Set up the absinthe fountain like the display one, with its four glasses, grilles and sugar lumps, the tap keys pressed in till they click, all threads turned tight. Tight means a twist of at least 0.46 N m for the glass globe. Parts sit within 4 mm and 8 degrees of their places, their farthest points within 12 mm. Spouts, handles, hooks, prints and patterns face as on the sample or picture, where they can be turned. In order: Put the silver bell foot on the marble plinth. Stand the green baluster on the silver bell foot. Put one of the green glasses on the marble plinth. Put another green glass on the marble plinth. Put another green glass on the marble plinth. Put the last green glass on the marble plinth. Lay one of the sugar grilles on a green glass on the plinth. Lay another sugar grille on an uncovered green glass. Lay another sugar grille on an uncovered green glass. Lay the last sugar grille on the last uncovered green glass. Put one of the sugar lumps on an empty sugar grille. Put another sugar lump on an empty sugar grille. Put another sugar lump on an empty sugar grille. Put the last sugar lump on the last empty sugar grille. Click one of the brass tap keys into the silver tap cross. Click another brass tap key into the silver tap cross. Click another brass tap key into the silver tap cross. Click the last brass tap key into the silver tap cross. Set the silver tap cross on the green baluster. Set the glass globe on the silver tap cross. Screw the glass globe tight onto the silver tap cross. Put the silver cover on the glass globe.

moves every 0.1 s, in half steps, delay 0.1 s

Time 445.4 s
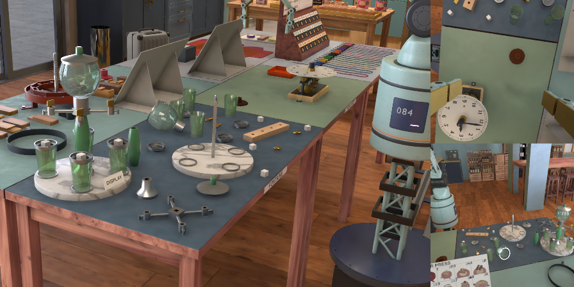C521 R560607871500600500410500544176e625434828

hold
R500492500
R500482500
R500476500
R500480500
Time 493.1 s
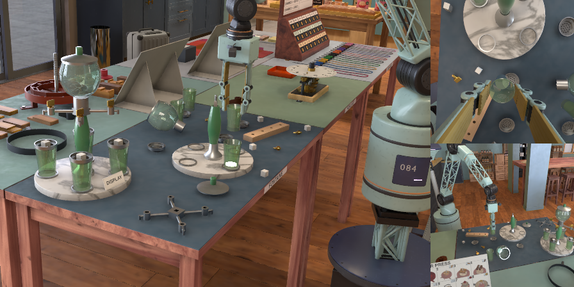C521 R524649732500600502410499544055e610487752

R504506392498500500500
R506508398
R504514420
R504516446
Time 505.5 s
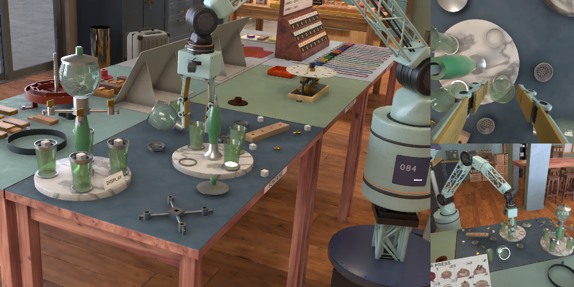C521 R492657707499600499410500544071e587509739

R501460508
R505442535
R507444563
R503458587
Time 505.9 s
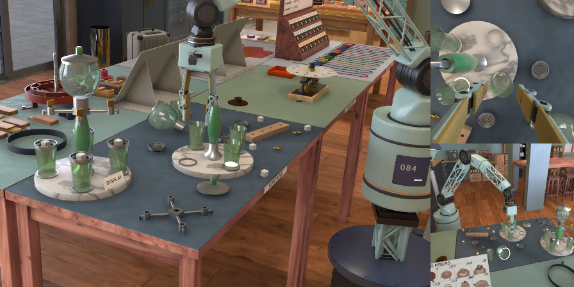C521 R493650710499600500410499544071e590505741

R499472596
R492488604
R490494606502500498507
R482504603
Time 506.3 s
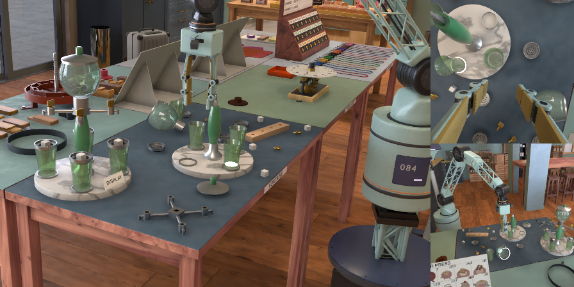C521 R492643732499600498410500544071e593499755

R476506600502500498512
R470510600
R464512600502500500507
R459514595
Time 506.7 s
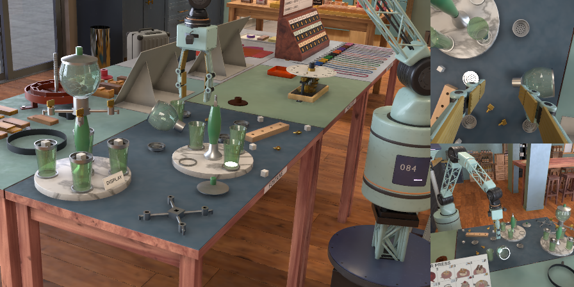C521 R487645754500600498410501544086e588502766

R455516593
R451522586504500500500
R450524578
R457524557
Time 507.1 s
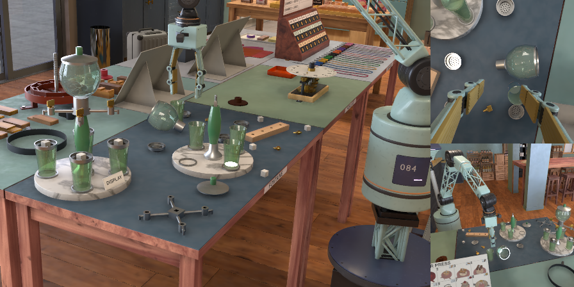C521 R479648771501600498410501544088e582508773

R471520536
R485514517
R494508506
hold
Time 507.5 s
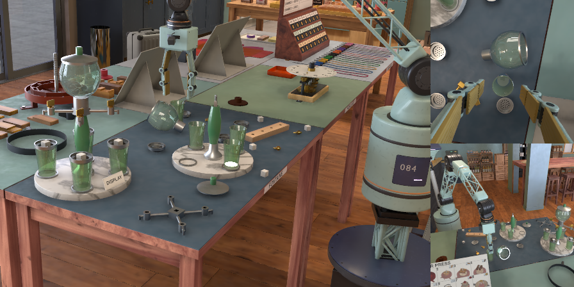C521 R472652780501600499410502544088e576514778

hold
hold
hold
hold
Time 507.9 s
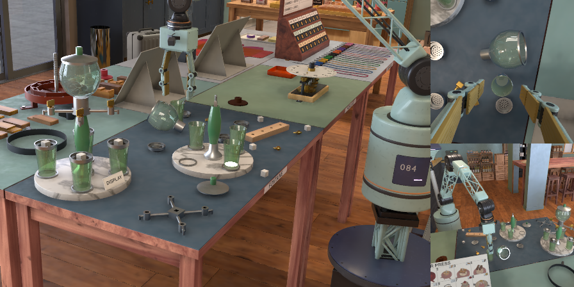C521 R472652780500600500410500544088e576513778

R502512498
R502526498
R500536500
R500536500
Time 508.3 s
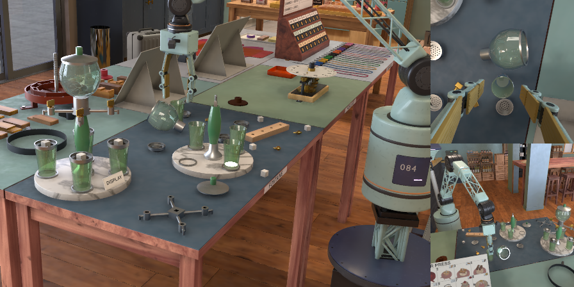C521 R472657779500600500410500544088e575515778

R500530500
R500522500
R500510500
R500504500
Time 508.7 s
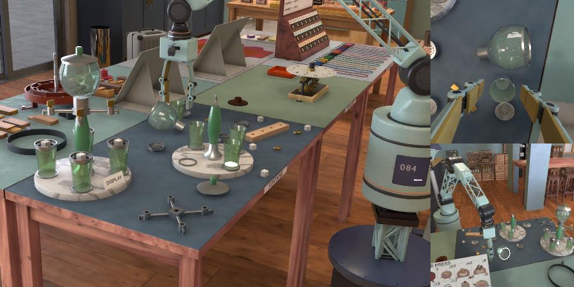C521 R472662779500600500410500544088e574517778

hold
hold
R500500500502502500465
hold
R500500500500500500500
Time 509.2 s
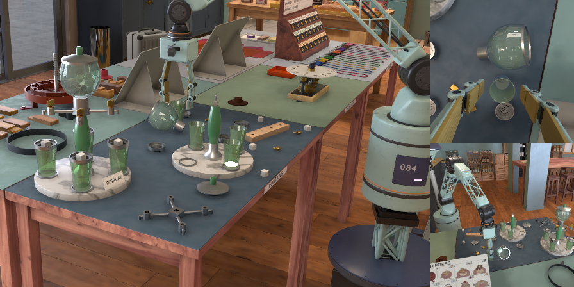C521 R472662779500600500411500545079e573517777

hold
hold
hold
hold
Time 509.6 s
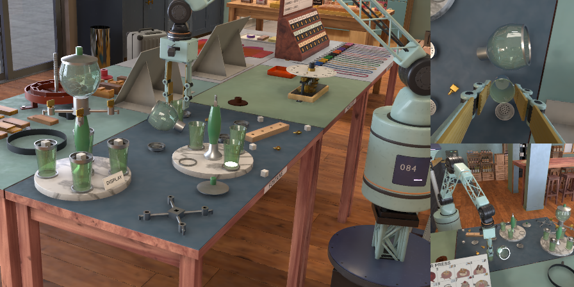C521 R472662780500600500410500544056e573517778

hold
R500478500
R500450498
R502416496
R502396494
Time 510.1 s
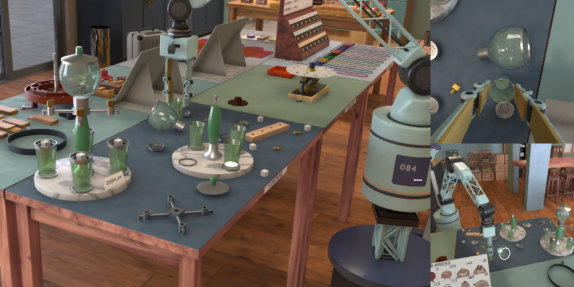C521 R472658779500600500410500544056e575515777

R507388488
R509386483
R512390475
R515394465
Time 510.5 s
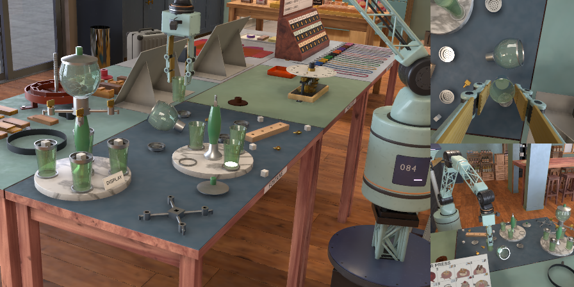C521 R473635777499600500410499544056e584506776

R518402449
R525412436
R528426422
R529442408
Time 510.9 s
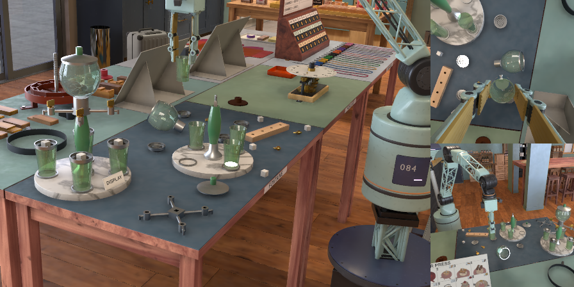C521 R478612765499600501410499544056e594497769

R528464398
R528482394
R525496390
R523506387
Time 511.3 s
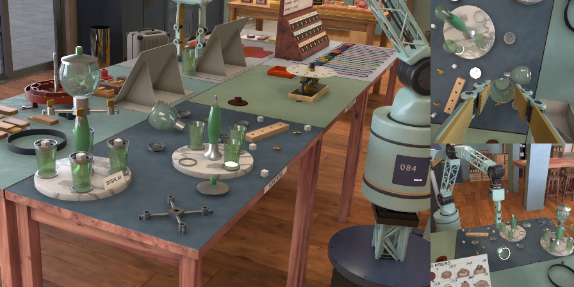C521 R484605747499600501410499544056e598494761

R517518389
R514526391
R510532392
R508536394
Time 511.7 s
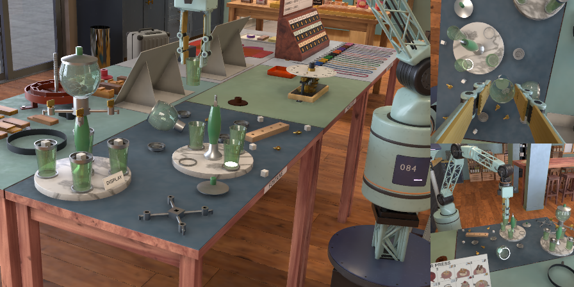C521 R488608723500600501410499544056e599495750

R504542396
R502550398
R500556402
R495562405498502502500
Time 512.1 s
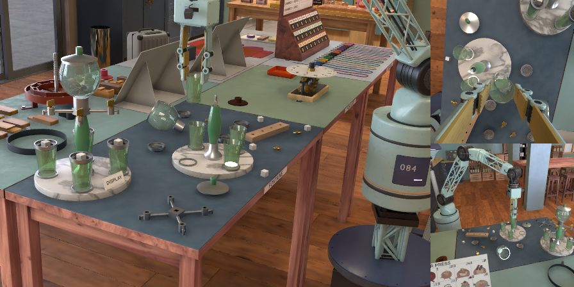C521 R489619698500600501410500544056e594503735

R493568411
R492578419
R491590431
R490594445
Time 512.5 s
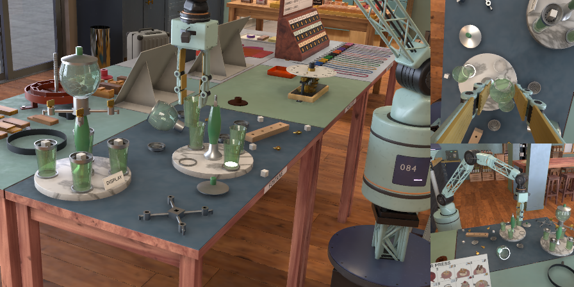C521 R488632682500600502411499545056e590510727

R491588465
R495572482
R496546496
R498524502
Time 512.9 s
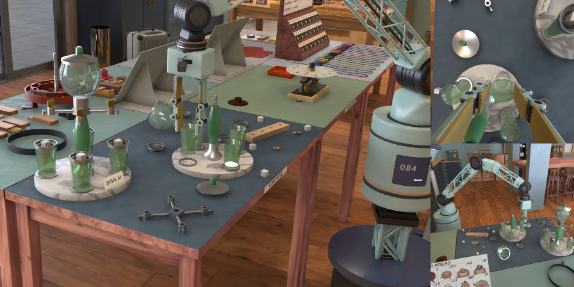C521 R487650673500600501411500545056e584519720

hold
hold
R500498500
hold
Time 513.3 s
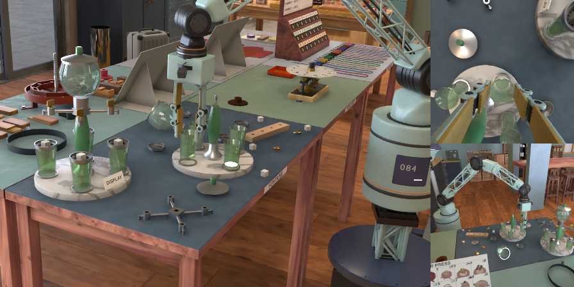C521 R486653673500600500411499545056e584520720

R500500500
R500506500
R502512500500500498500
R502516500
R502514500
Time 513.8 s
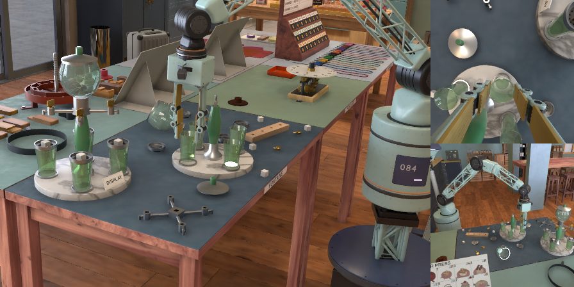C521 R487655673500600501411500545056e583521720

R500512500
R500510500
hold
hold
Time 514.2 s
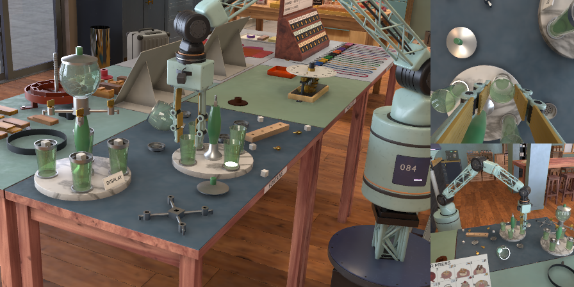C521 R487657673500600501411500545056e582522719

hold
R500502500500500500515
hold
hold
hold
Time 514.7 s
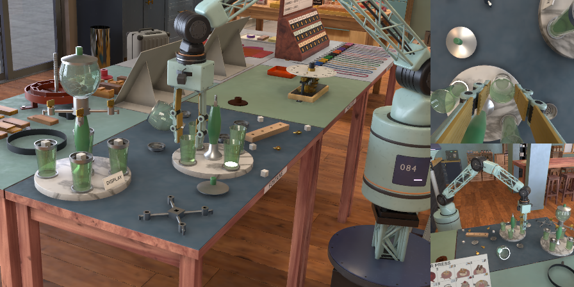C521 R487658673500600500411500545064e582522719

hold
hold
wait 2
R500478502
R500452504
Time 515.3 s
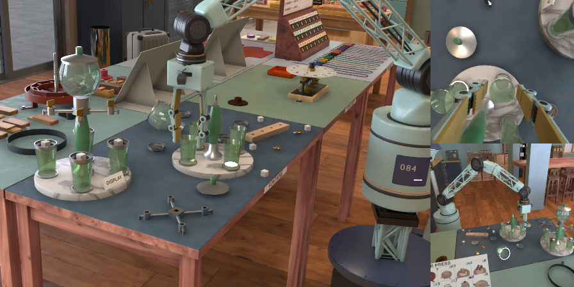C521 R487658673500600501411500545071e582522719

R493422512
R484418525
R468448552
R450490572500500498508
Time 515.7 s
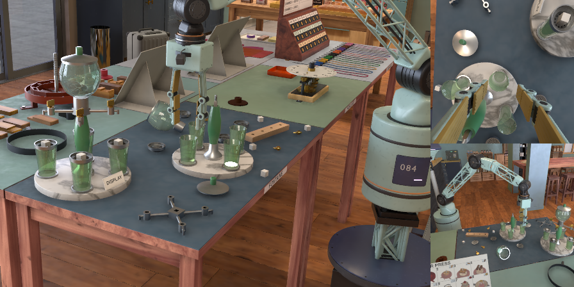C521 R485642677500600500411500545071e585517722

R442534582500500498500
R444554578500500500516
R444564574
R442566572500500502503
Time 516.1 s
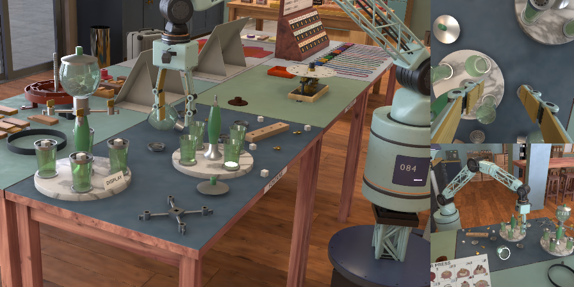C521 R473649693501600500411501545087e577522730

R443566566
R447566562
R456554547
R469542532
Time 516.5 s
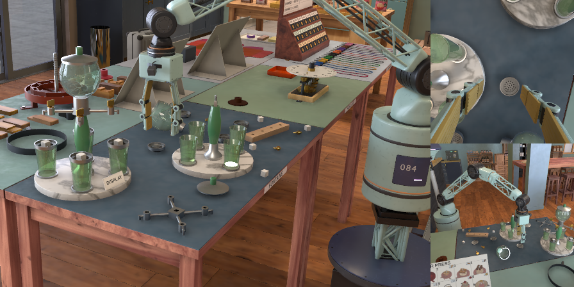C521 R462662707502600499411502545091e567533737

R485524515
R494512506
R500502500502500502500
hold
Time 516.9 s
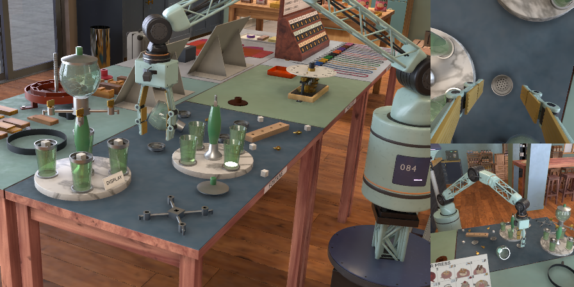C521 R458667710501600500411501545091e563538739

hold
hold
R500514500
R502526500
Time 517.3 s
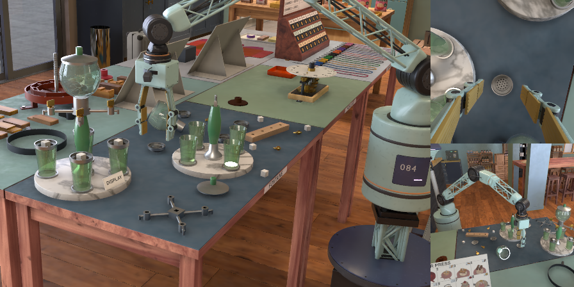C521 R459667710500600500411500545091e563537738

R500536500
R500532500
R500530500
R502522500
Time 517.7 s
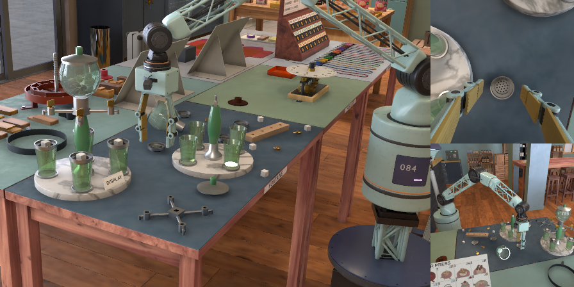C521 R459675710501600500411500545091e562541738

R500512500
hold
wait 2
R500500500500500500466
hold
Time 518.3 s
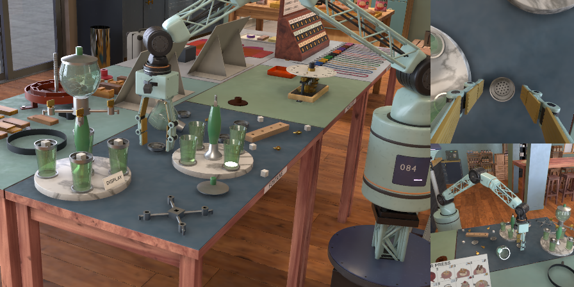C521 R459676710500600500411500545091e561541738

hold
hold
hold
hold
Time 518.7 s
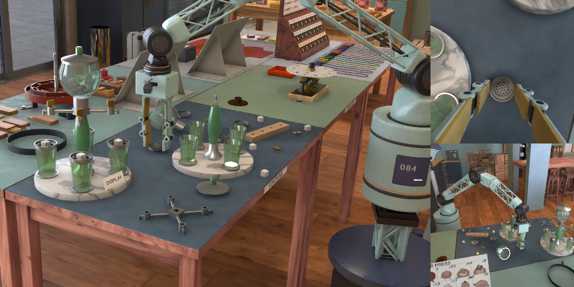C521 R459676710500600500411500545058e561541738

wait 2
R500480500
R502458498500502500500
R513430489500510502500
R522418478500520500500
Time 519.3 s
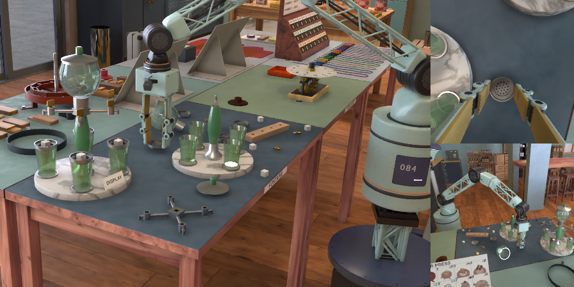C521 R459672709500600500411500545058e562539738

R537416463500528500500
R544424449500534498500
R553436436500534498500
R555446432502534498500
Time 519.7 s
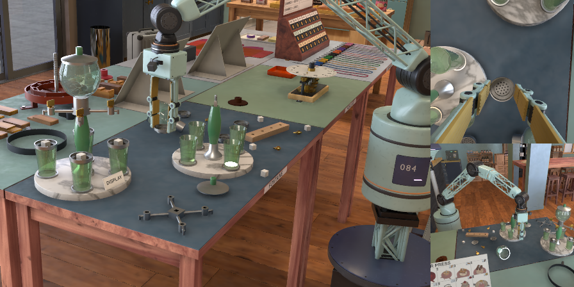C521 R467654701499600500423499564058e574525734

R560458426500534498500
R558468420500534498500
R556482420500532496500
R552494422500526496500
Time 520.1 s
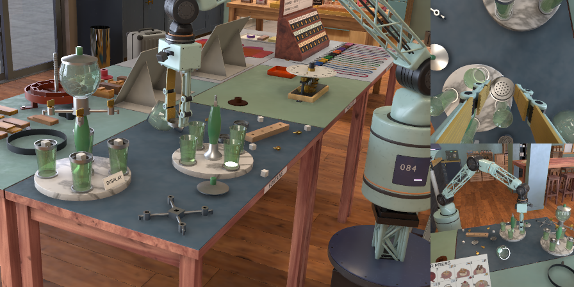C521 R478646687499600500439499579058e581519728

R539506441498516498500
R523514460498506498500
R509512483
R502510494
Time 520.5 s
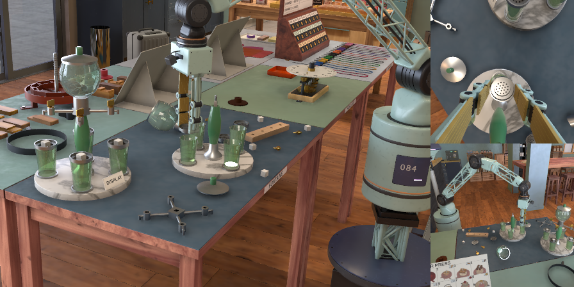C521 R486646674499600501451499587058e585518721

hold
R500502500
hold
hold
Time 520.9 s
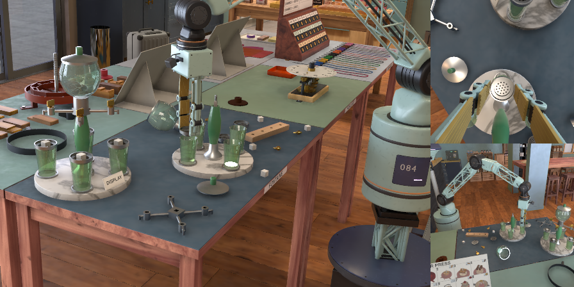C521 R487648673500600500450500587058e585518721

R500508500
R500514500498502500500
R500518500
R500514500
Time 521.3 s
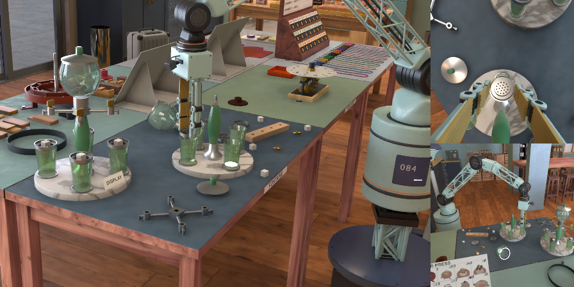C521 R487650673501600500451501587058e584519721

R500514500
R500512500
hold
hold
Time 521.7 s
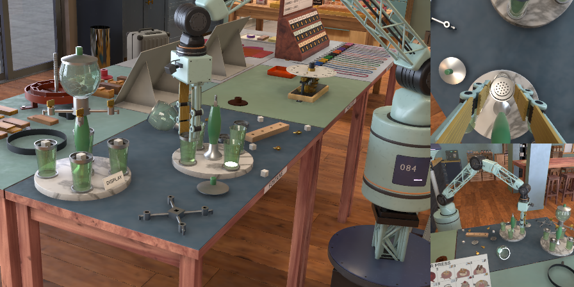C521 R487652673501600500451501587058e584520720

R500500500500500500513
hold
hold
hold
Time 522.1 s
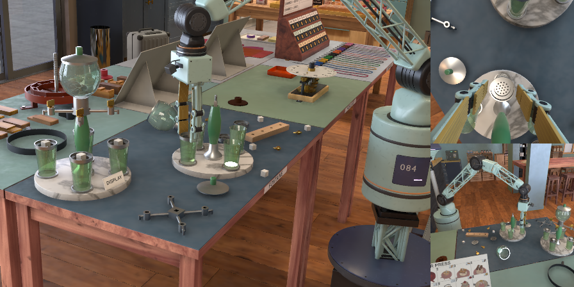C521 R487652673501600500451501587072e584520720

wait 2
R499484508
R498468522
R496466556
R493480586500500500503
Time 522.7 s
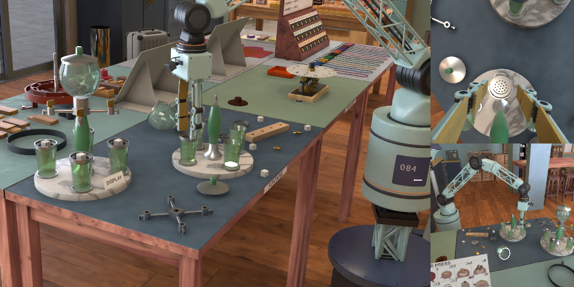C521 R487649675500600500451500587072e584518722

R492490606
R494492608500500500505
R492500610
R492502610
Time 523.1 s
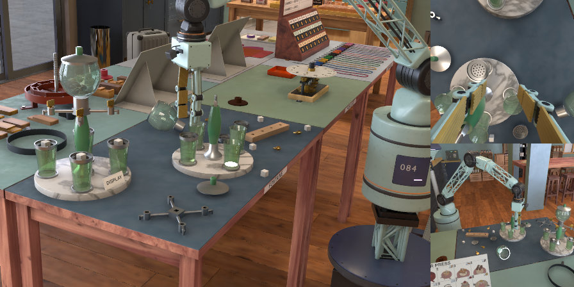C521 R485646695500600499451501587077e586512734

R492504608502500498503
R494506608502500498505
R494508608
R494508608504500500503
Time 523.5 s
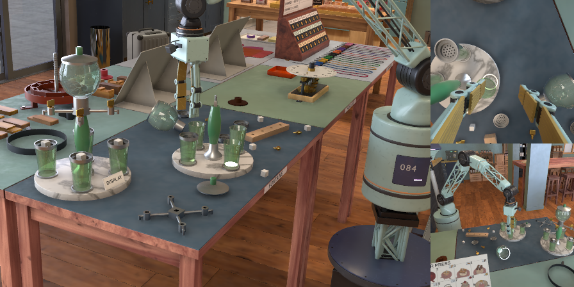C521 R484647718500600498451502587082e585508746

R492508606
R492508608504500500503
R492512608
R492512608502500500503
